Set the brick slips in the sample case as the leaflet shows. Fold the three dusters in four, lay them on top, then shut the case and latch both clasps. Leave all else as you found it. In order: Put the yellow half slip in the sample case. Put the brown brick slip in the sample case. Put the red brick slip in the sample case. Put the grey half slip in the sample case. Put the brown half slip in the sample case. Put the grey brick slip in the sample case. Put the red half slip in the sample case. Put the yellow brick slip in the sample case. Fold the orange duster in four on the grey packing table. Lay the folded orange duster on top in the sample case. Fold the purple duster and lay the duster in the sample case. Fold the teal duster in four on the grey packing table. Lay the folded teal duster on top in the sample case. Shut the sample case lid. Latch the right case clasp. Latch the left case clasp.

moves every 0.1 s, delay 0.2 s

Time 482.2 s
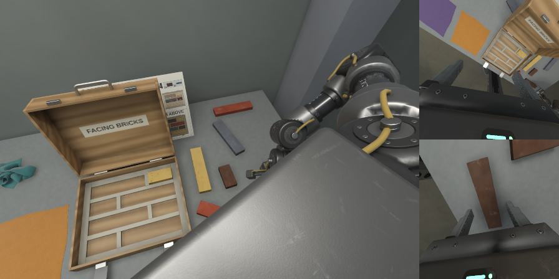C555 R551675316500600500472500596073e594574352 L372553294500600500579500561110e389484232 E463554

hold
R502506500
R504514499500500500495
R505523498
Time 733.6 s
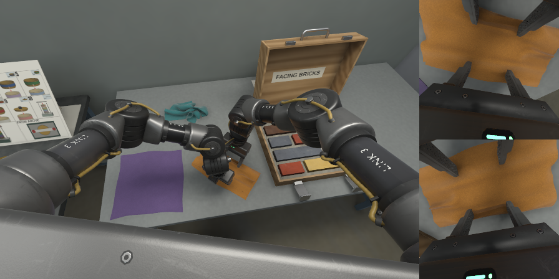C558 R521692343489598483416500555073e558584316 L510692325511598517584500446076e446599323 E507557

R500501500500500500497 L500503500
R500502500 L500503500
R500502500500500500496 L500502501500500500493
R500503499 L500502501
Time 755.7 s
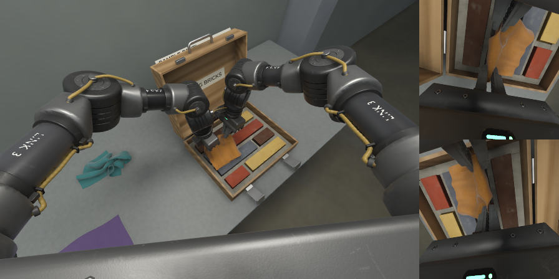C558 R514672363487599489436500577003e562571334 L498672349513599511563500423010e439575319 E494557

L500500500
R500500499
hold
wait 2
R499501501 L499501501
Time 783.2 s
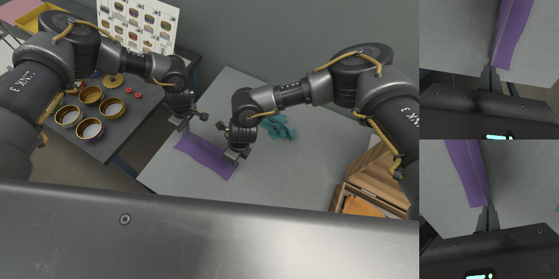C563 R522675317500600500555500583002e574574322 L475675348501600500446500416002e428568335 E506563

R509514512e501504499 L508514512
R508513512 L508513512
R506510510 L507511510
R505508507500500500510 L505508508500500500510
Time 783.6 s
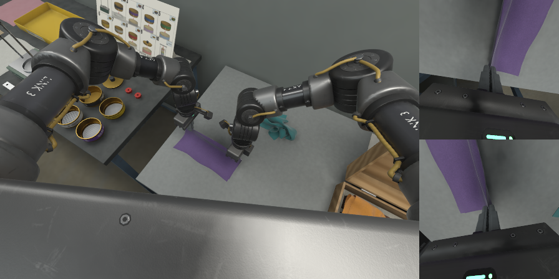C563 R525681322500600500555500583002e576576321 L478681353501600500446500416002e435571334 E506563

R505507506500500500507 L505506506500500500507
R505506506500500500516 L504505506500500500518
R504504507 L504504506
R504502506500500500521 L504502506500500500519
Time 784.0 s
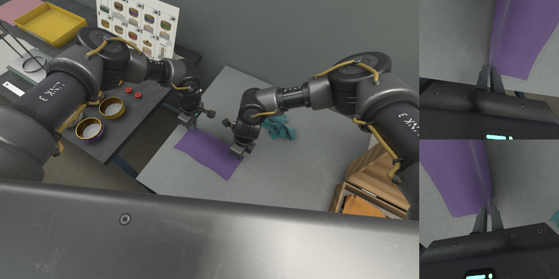C563 R528685326500600500555501583012e576578320 L481685357501600500446500416012e441575333 E506563

R504500506 L504501506
R504500505500500500532 L503500506501500500512
R503500504 L503500504
R502500503 L502500503
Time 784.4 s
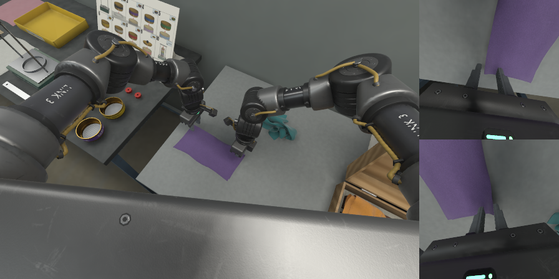C563 R530686328500600500555501583027e577578320 L483686360501600499446500416033e444576332 E506563

hold
hold
hold
hold
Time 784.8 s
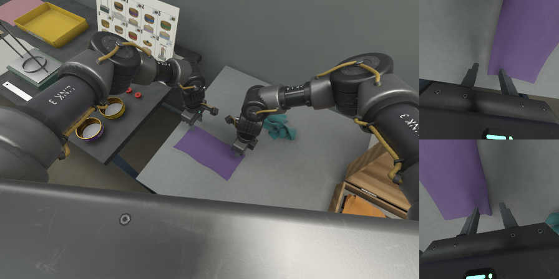C563 R530686330500600499555501583045e577578320 L483686361501600500446501416045e445576332 E506563

R500496500500498500500 L498496496500498500500
R500492501500496500503 L496491493500496500503
R499487502500493500500 L493486489500493500500
R498484502500490500504 L491484484500490500500
R497484503501486500500 L489485480499487500500
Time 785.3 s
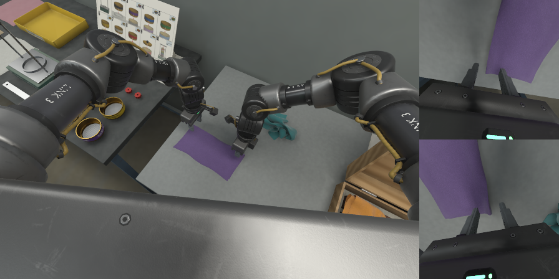C563 R530685330499600500553501585045e577576320 L483684360501600500448501415047e443575333 E506563

R496487504500484500503 L490487477499484500504
R495489507500483501500 L492489476499482499500
R494491509500482502500e494487504 L495491475500482498500
R493493511501482503500e496488503 L497494475499483497500
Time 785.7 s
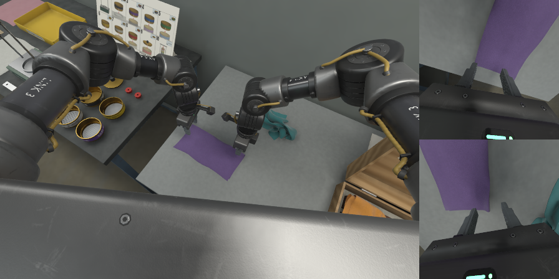C563 R529679331499600500537500593052e577571322 L479678352501600500464500407052e433572334 E506563

R492494511501482503505e494489503 L499495475499483497505
R491495510500483503500e494495502 L501496476499483497500
R490496510500483503500e495499501 L504496478499482497500
R490498509500483503500 L505498481499482497500
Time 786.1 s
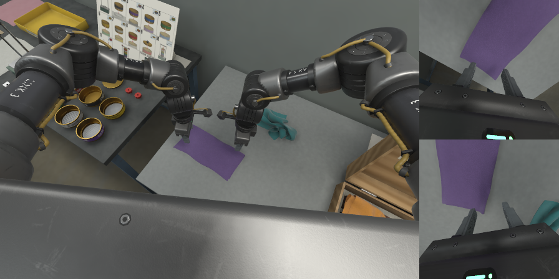C563 R527676335496600500515500599057e575567323 L477676343504600500486501401057e424573333 E506563

R490499508501482503505 L505499484500483498506e496505498
R489500507500482502500 L506500485500483498500e499505498
R488500505500483502503 L507500487500483498503
R486501504499483502500 L507501487500482498500
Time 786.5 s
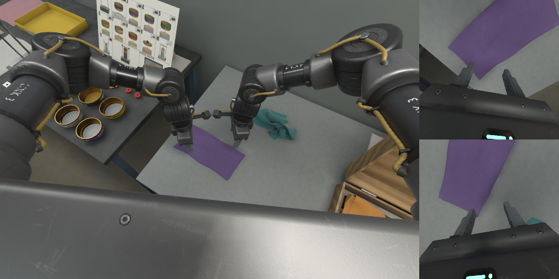C563 R523675339493600499490501599062e572566324 L479674335508600501511500401063e420576332 E506563

R485502503499482502504 L508502488501482498503
R485503503499482502500 L509503488501483498500
R485503502499483502500 L510504490501483498500
R485505501499483502500 L510505490501482498500
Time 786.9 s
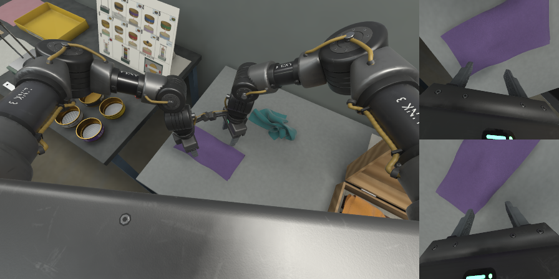C563 R517675341490599495462501593069e566566324 L482675329510599504539500408069e420579331 E506563

R486505501499483502504e484510498 L510505491501482498504
R486506501500482502500e488513496 L509507492501483498500
R488507501500482502500e487514496 L509508494501483499500
R490510501500484501500e485514495 L509509497500484499500
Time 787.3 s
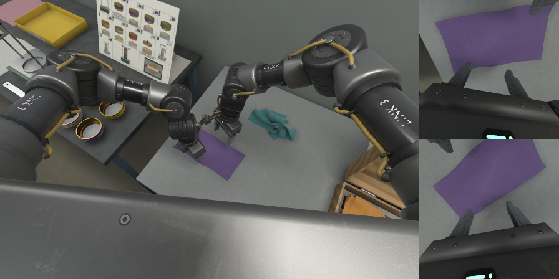C563 R511677342489599491440501580073e559567323 L486677325511599509561500421073e423584329 E506563

R492512502500486501500e484516494 L508511499500486499500
R493516501500489501500e484518493 L506515499501488500500
R495518501500491500500e485520491 L505518499501491500500
R497518499e488521491 L503519500500495500500
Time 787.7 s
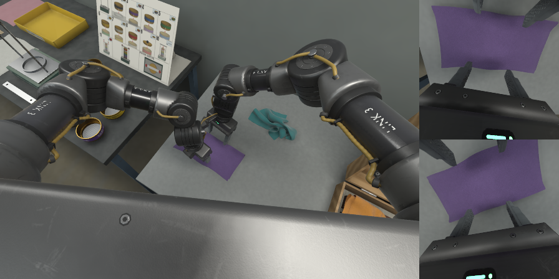C563 R506681342490599488423500564073e553573321 L490680323510599512577499436073e427589327 E506563

R500516499e492520492 L501517500
R500513500500500500500 L500512500
R500510500 L500509499
R500505500
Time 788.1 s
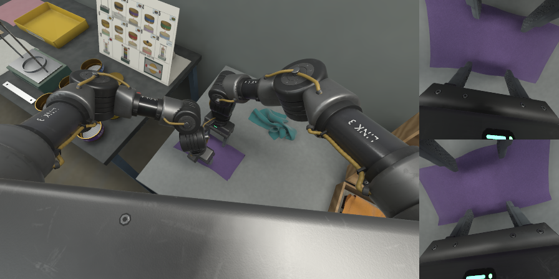C563 R505688342491599487418500557073e548581318 L491688323509599513582500443073e429594325 E506563

L500502500
hold
hold
hold
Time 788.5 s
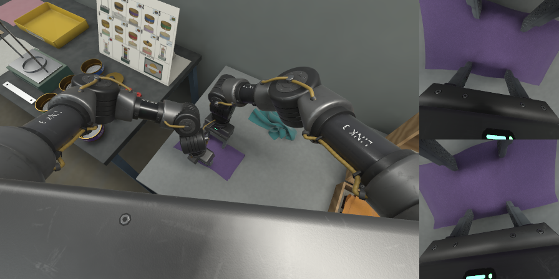C563 R505691342491599487418500557073e546584316 L491690323509599513582500443073e429596324 E506563

R500500500
R500501500 L500501500
R499503500 L500502500
R499503499 L500502500
R499503499 L501502500
R500503499 L501503500
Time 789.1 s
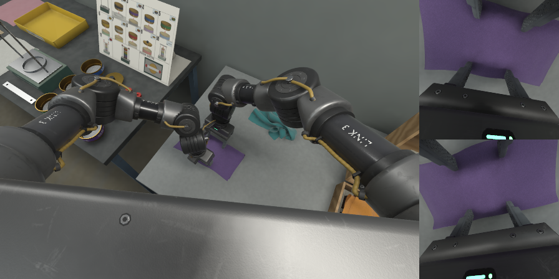C563 R505691343491599487418500558073e546584316 L491691323509599513582500443073e429596324 E506563

R500503499500500500496 L500502500500500500496
L500502500
hold
hold
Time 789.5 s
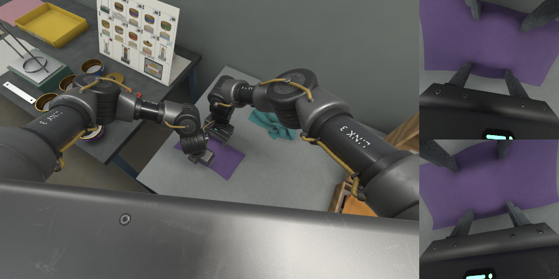C563 R505691343491599487418500557073e545585316 L491691324509599513582500443073e429596324 E506563

hold
R500502499 L500503500
R500502499500500501494 L500503500500500500495
L500502500
R500503500
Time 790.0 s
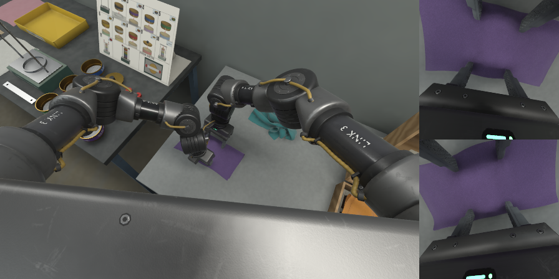C563 R505691343491599487418500557070e545585316 L491691323509599513582500443070e429596324 E506563

hold
R500503500500500500495 L499503500500500500495
hold
R500502500
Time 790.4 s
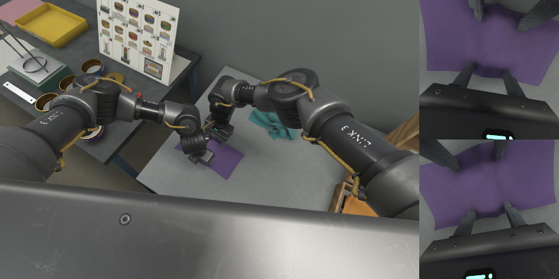C563 R505691343491599487418500558064e546585316 L491691323509599513582500443065e429596324 E506563

L499502500
R500503500500500500495 L499502500500500500494
hold
hold
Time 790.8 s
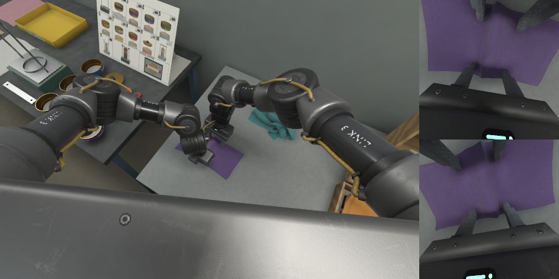C563 R505691343491599487418500558059e546585316 L491691323509599513582500443060e429596324 E506563

L500503501
R500503500500500501495 L500503501499500500495
hold
L499503500500500500500
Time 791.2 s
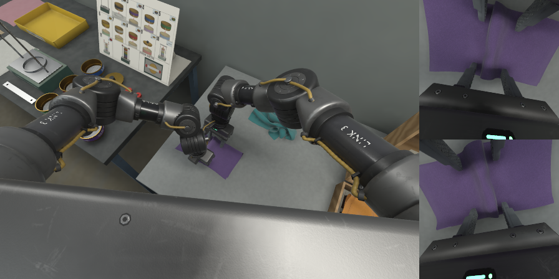C563 R505691343491599487418500558054e545585316 L492691323509599513582500443054e429596324 E506563

hold
R500503500500500500495 L499502500500500500495
hold
hold
